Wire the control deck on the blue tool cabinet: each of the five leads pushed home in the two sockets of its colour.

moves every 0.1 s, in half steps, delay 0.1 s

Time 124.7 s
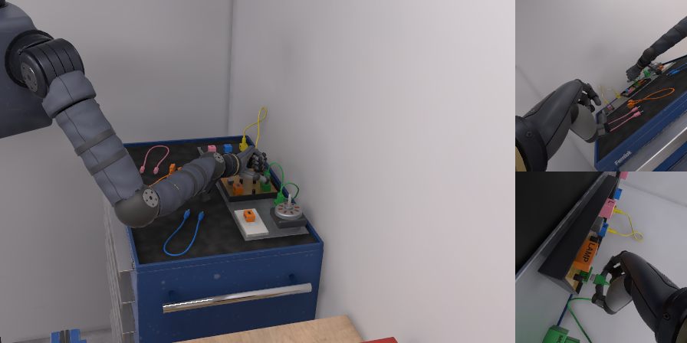C526 R520693635592538513488496599007t519531606i518561609m506545563r490543556l477542550e446664534 L392677670574567497433574503008t517470606i518436608m506457574r490460566l479461560e266660650

R499508502
R500508500
R500508500t500510496i503487492
Rt500513494i503485490l501500501
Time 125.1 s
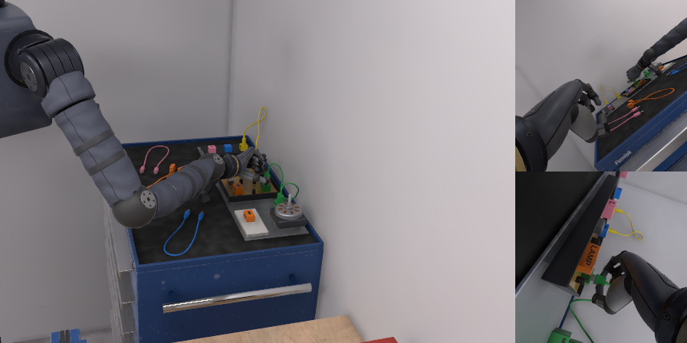C526 R520694635591539512489495599007t519531606i518562609m506545563r490543556l477542550e444665535 L392677670574567497433574503008t517470606i518436608m506457574r490460566l479461560e266660650

Rt501515493i504483489
Rt502517492i504481487
R499504497t503519491i505480486
Rt503521489i505478484
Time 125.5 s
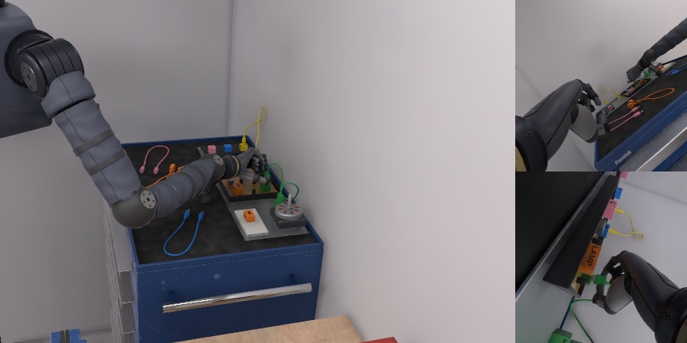C526 R521694635591538513489495599007t518532606i518561608m506545563r490543556l478542551e444665535 L392677670574567497433574503008t517470606i518436608m506457574r490460566l479461560e266660650

hold
hold
R498508499504500502500t503522489i506477483
R497512496506500501500t503522488i506476482
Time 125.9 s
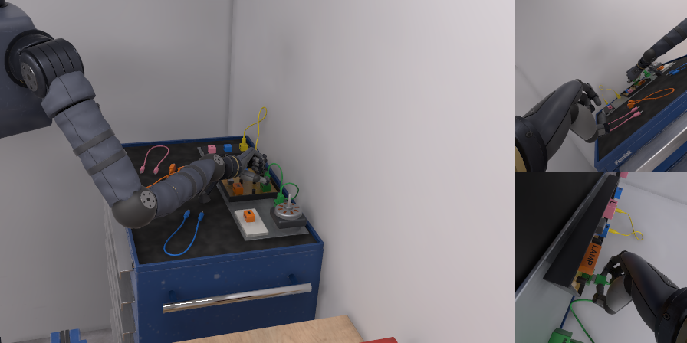C526 R521694635591538513489495599006t518532606i518561608m506545563r490543556l478542551e444665535 L392677670574567497433574503008t517470606i518436608m506457574r490460566l479461560e266660650

R497514496
R497518496502500501500
hold
R499516497501500503500
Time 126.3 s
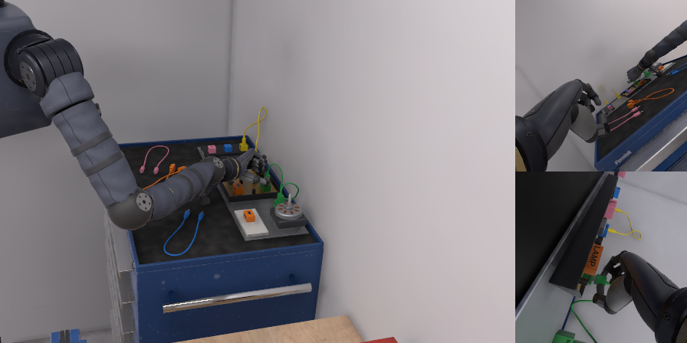C526 R521695635591538514489491599006t517532605i518561608m506545563r490543556l478542551e442667536 L392677670574567497433574503008t517470606i518436608m506457574r490460566l479461560e266660650

hold
hold
hold
R498516499496500500500t504523487i506475481
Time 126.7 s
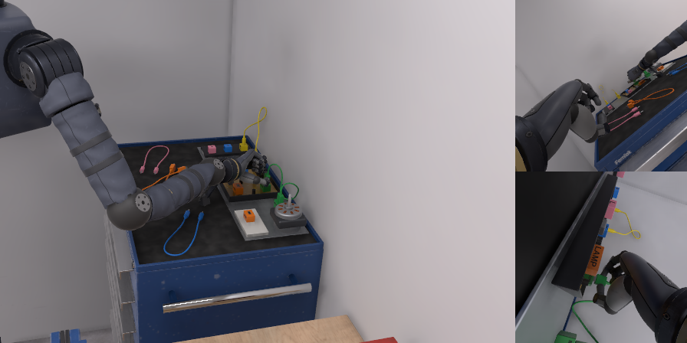C526 R521695635591538515488490599006t517533605i518561608m506545563r490543556l478542551e442667536 L392677670574567497433574503008t517470606i518436608m506457574r490460566l479461560e266660650

R498520499491500500500
R499522497i506475480
R497522496499500502500
hold
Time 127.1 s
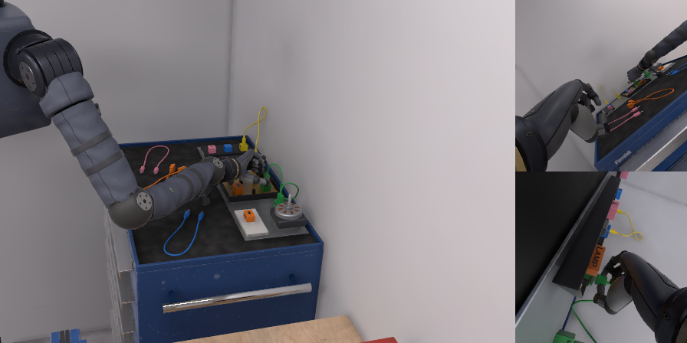C526 R521695635592538514488492599006t516533605i518562608m506545563r490543556l478542551e443666536 L391677670574567497433574503008t517470606i518436608m506457574r490460566l479461560e266660650

hold
hold
R499516497
hold
hold
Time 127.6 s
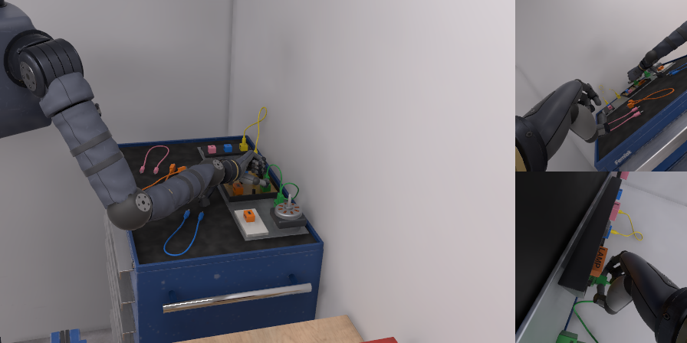C526 R520696635592538514488492599006t517533605i518562608m506545563r490543556l478542551e442667536 L392677670574567497433574503008t517470606i518436608m506457574r490460566l479461560e266660650

R499518497
R499520497
hold
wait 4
R499514497t503512495i503485492
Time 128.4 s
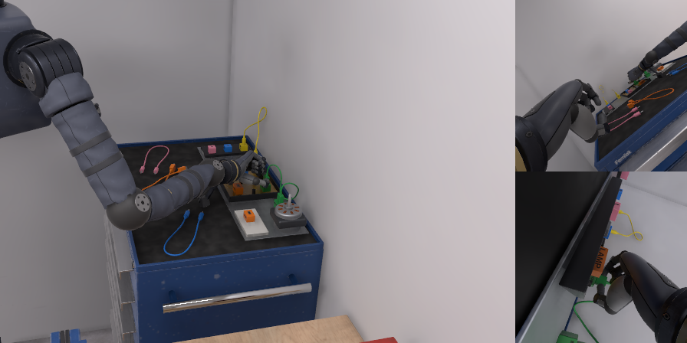C526 R520696635592537514488492599006t517533605i518562608m506545563r490543556l478542551e441667536 L391677670574567497433574503008t517470606i518436608m506457574r490460566l479461560e266660650

R501510498t499500500i500499500
R501506498t500498500i500501500
R503502499t500497500i500502500
R504500502t500496500i500502499
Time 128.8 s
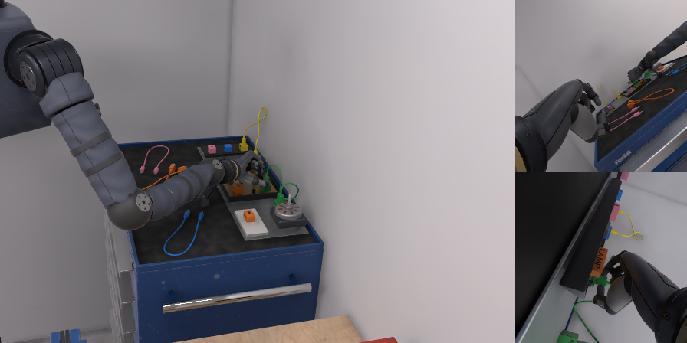C526 R520697635591538514488492599009t516531606i517564609m506545563r490543556l478542551e442667536 L392677670574567497433574503008t517470606i518436608m506457574r490460566l479461560e266660650

Rt500495501i499504499m500499503r500499502l500499501
R500498500m500499506r500498506l501498505
Rt501499500i500502500m500500506r500499504l500499503
Rt501500500m500500506r500497504l501498503
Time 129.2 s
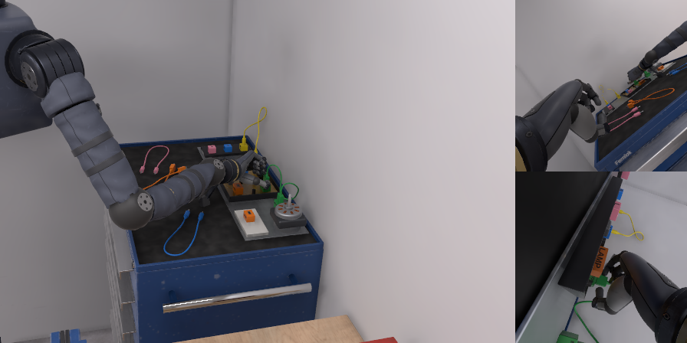C526 R521696635591538514488492599015t516526606i517568608m506544567r490542560l478540554e442667536 L392677670574567497433574503008t517470606i518436608m506457574r490460566l479461560e266660650

Rm500500505r500499504l501498503
Rm500499504r500498503
Rm500499503r500500502
R496498498t500501500r500500502l500501502
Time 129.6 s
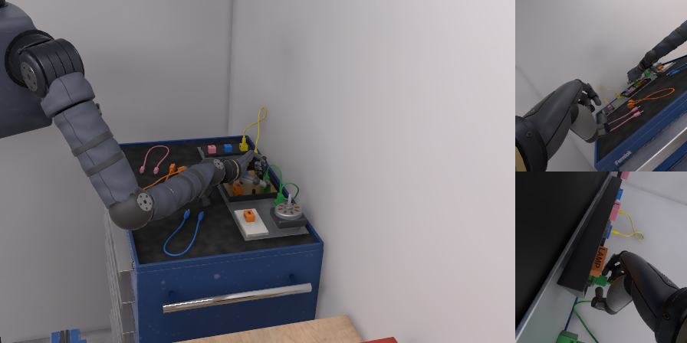C526 R521696635591538514488492599015t517526606i517568608m506544573r490540564l479538557e442667536 L392677670574567497433574503008t517470606i518436608m506457574r490460566l479461560e266660650

R480488498t500505498i500495498m500500499r500501501
R462478498502502501500t500502500i500498500m500501500r500500501
R454472500500506504500t501506498i501494498m500500499r500500499
R454470505498512508500t500499501i500500501m500500501r500500501
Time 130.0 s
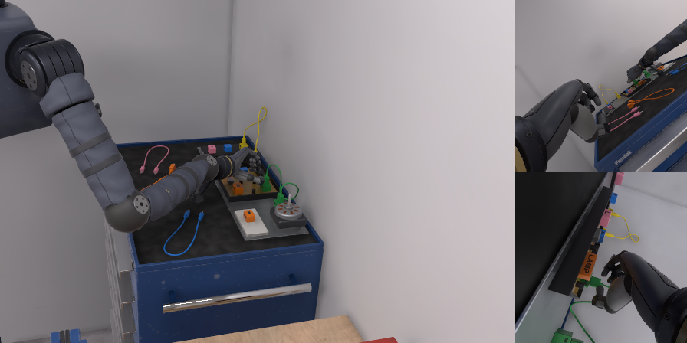C526 R515693635591539513490492599010t517529606i518565607m506544573r490540566l479539559e440667534 L392677670574567497433574503008t517470606i518436608m506457574r490460566l479461560e266660650

R464476508499524515500t501503499i501496499m500500499r500500499l500500499
R472482510501534523500t500497501i500502501m500500501r500500501l500500501
R473484513503540529500l500500501
R469486515504544530500i499503501
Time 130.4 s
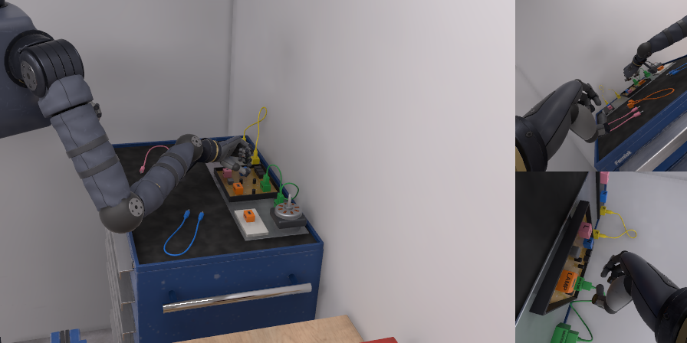C526 R507689635586552495511492599009t518530605i518564607m506543573r490540566l478539559e437670538 L392677670574567497433574503008t517470606i518436608m506457574r490460566l479461560e266660650

R466486516506548531500
R466488516510548533500
R465490518513548530500e483508586
R465492518514550528500e509494567
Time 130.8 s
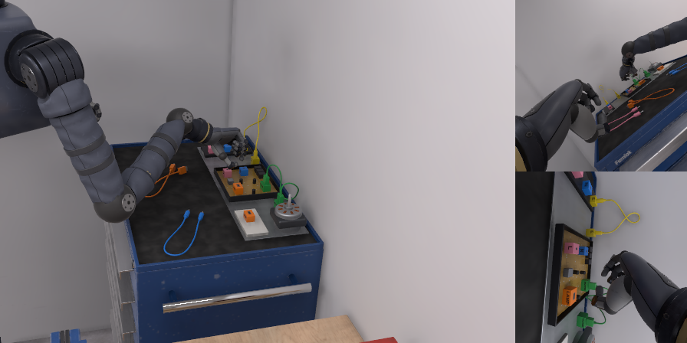C526 R499687638564571472546493588011t518528606i517566608m506543574r490540566l478539560e428677558 L392677670574567497433574503008t517470606i518436608m506457574r490460566l479461560e266660650

R466494516517550527500e526486553
R468496517521548525500e529484543
R466498516523548524500e527482535
R465498518527548521500e510488537
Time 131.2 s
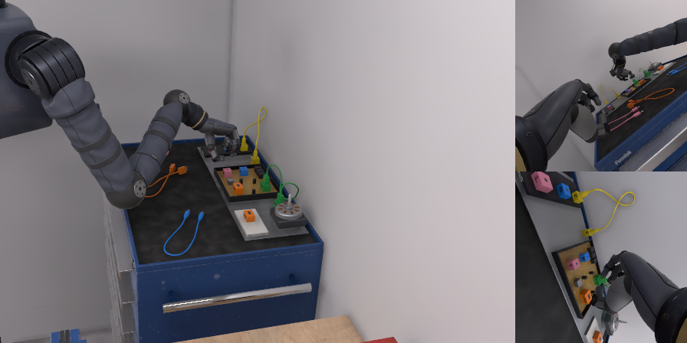C526 R490686642536586465577494564011t518528606i517566608m506543574r490540566l478539560e432674570 L392677670574567497433574503008t517470606i518436608m506457574r490460566l479461560e265660650

R465498518529548518500e482498542
R464500517528548515500e462504545
R463502518530548512500e455506541
R464504519531548510500
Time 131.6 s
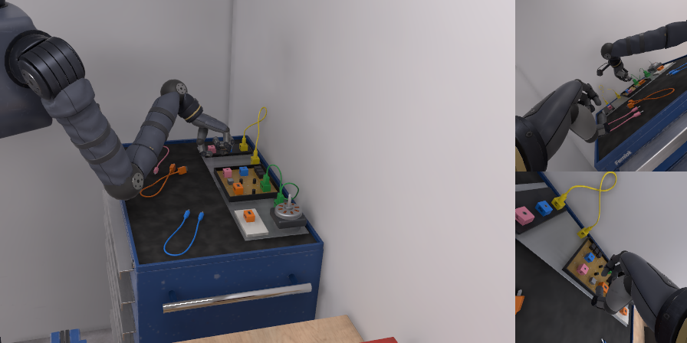C526 R481686646513596477595495530011t518528606i517566608m506543574r490540566l478539560e429673579 L392677670574567497433574503008t517470606i518436608m506457574r490460566l479461560e266660650

R465506518533548506500e464506524
R465506515533548502500e476504510
R464506517532548499500e488502501
R465508518533548498500e495502497
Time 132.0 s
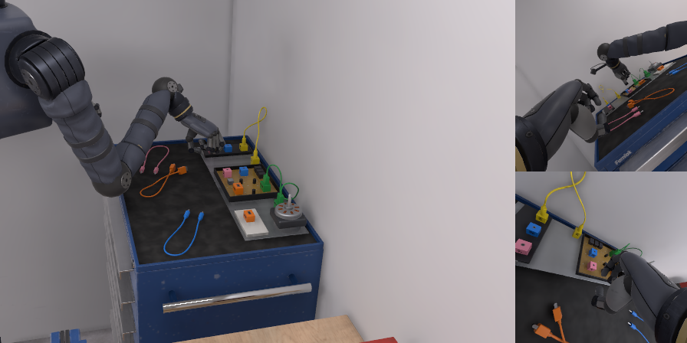C526 R473688651504600499600496492011t518528606i517566608m506543574r490540566l478539560e421675584 L392677670574567497433574503008t517470606i518436608m506457574r490460566l479461560e265660650

R465512518533548493500e492504498
R465512518533548490500e496502498
R465512518531548489500e494500503
R468514517527546487500e496498507
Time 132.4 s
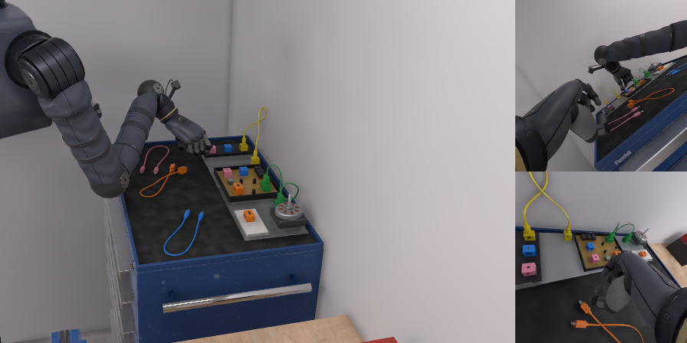C526 R465690655513597521590497456011t518528606i517566608m506543574r490540566l478539560e420675583 L392677670574567497433574503008t517470606i518436608m506457574r490460566l479461560e265660650

R471516516524540486500e502496508
R476516514519534485500e506494510
R481518510512524491500e507496508
R486520509506512497500e502498505
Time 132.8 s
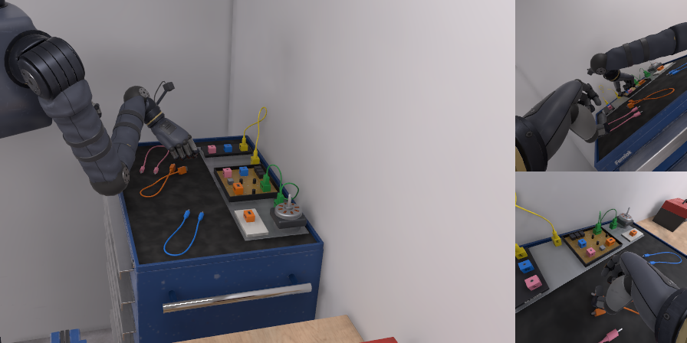C526 R460693659531590530573498432011t518528606i517566608m506543574r490540566l478539560e420675585 L392677670574567497433574503008t517470606i518436608m506457574r490460566l479461560e266660650

R490516506503504499500e502500501
R494508503e504498500
R497504501500500500500e504498500
hold
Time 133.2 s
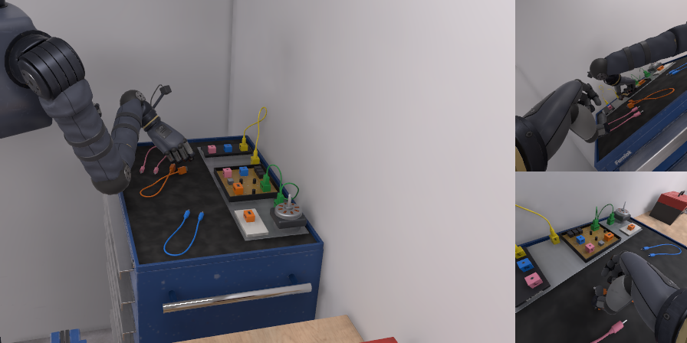C526 R458696660533589531571498430011t518528606i517566608m506543574r490540566l478539560e421674586 L392677670574567497433574503008t517470606i518436608m506457574r490460566l479461560e265660650

hold
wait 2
R504514502
R508530507
R509536509
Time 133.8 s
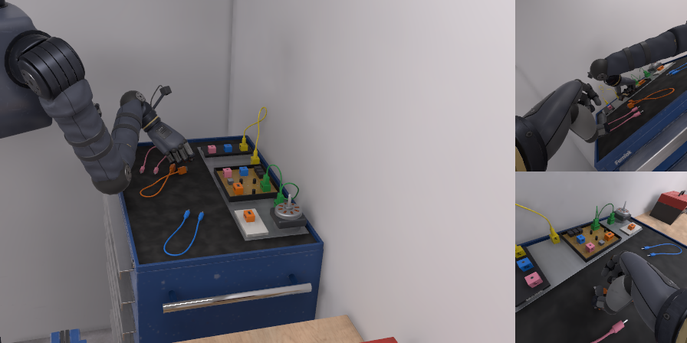C526 R458697660533589531571498430011t518528606i517566608m506543574r490540566l478539560e421674586 L392677670574567497433574503008t517470606i518436608m506457574r490460566l479461560e266660650

R506534506
R503530504
R500524500
R496514495
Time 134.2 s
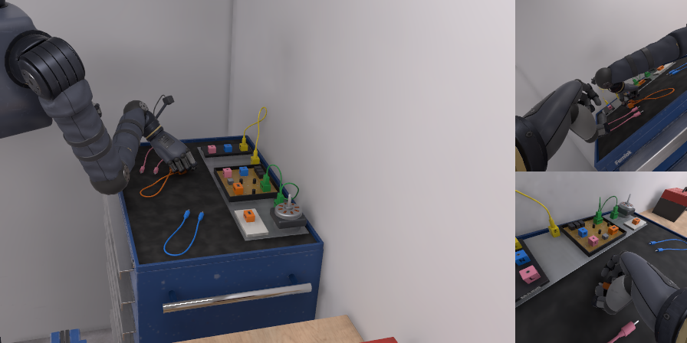C526 R460705662533589531571498430011t518528606i517566608m506543574r490540566l478539560e419674586 L392677670574567497433574503008t517470606i518436608m506457574r490460566l479461560e266660650

R490512493
R489512492m500500502
R488508489
R487508486
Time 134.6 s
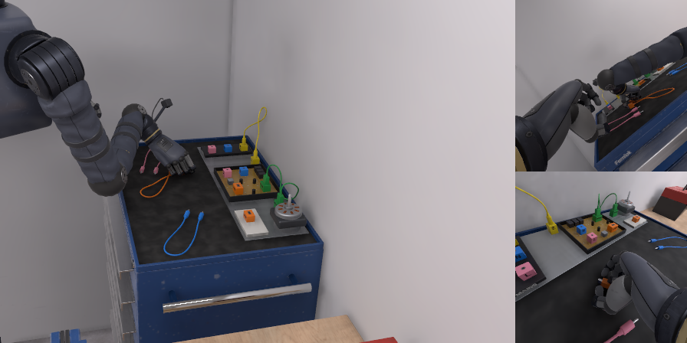C526 R458706661533589531571498430011t518528606i517566608m506543572r490540566l478539560e418675585 L392677670574567497433574503008t517470606i518436608m506457574r490460566l479461560e266660650

R491508488m500501503
R493506492
R496504495m500501503
R499504497
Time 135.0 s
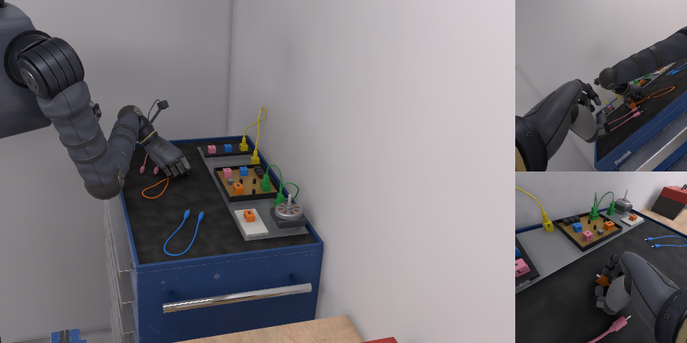C526 R456707658533589531571498430012t518528606i517566608m506544574r490540566l478539560e417676583 L392677670574567497433574503008t517470606i518436608m506457574r490460566l479461560e266660650

hold
Rm500500499
hold
hold
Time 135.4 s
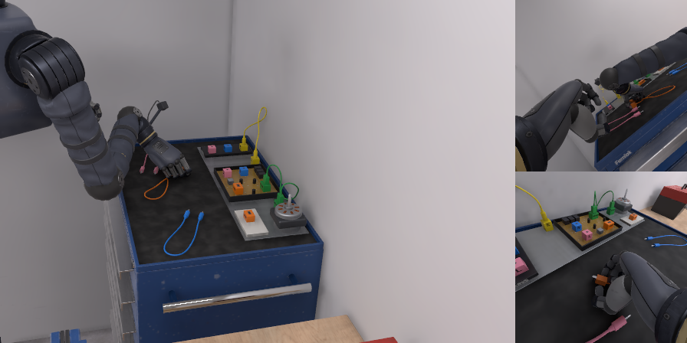C526 R456708658533589531571498430012t518528606i517566608m506544575r490540566l478539560e417676582 L392677670574567497433574503008t517470606i518436608m506457574r490460566l479461560e266660650

hold
R498500495502496501500e509502487
R499500490502492501500
hold
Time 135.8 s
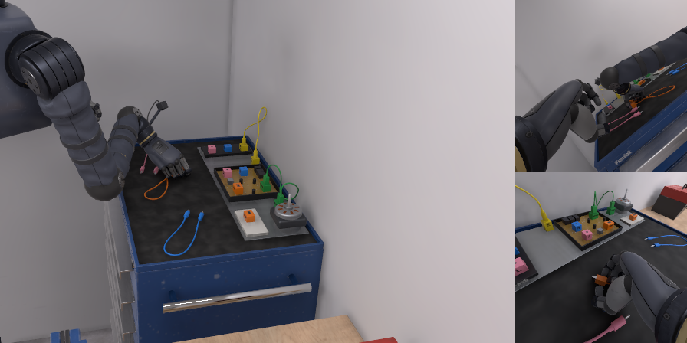C526 R456707658532589532572499430012t518528606i517566608m506544575r490540566l478539560e418676581 L392677670574567497433574503008t517470606i518436608m506457574r490460566l479461560e266660650

R500500496500496500500
hold
hold
hold
